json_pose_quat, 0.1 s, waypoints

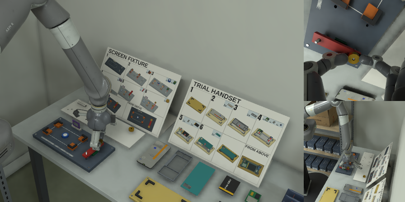R 502 -178 48, 1 0 -100, 99 16 0, 22, tips 0 -25 158, 30 121 161, 0 20 160, -30 122 159. Base. Camera -378 -623 964, 79 21 -58, 31 -95 8
{"arm": {"position": [0.502, -0.178, 0.048], "rotation": [0.003, 0.648, 0.762, 0.001], "gripper": 0.022, "thumb": [0.000, -0.025, 0.158], "index": [0.030, 0.121, 0.161], "middle": [0.000, 0.020, 0.160], "ring": [-0.030, 0.122, 0.159]}, "base": [0.000, 0.000, 0.000]}

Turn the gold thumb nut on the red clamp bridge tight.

{"arm": {"position": [0.502, -0.178, 0.047], "rotation": [0.003, 0.713, 0.701, 0.001], "gripper": 0.005, "thumb": [0.000, -0.014, 0.152], "index": [0.030, 0.120, 0.161], "middle": [0.000, 0.003, 0.150], "ring": [-0.030, 0.119, 0.162]}}
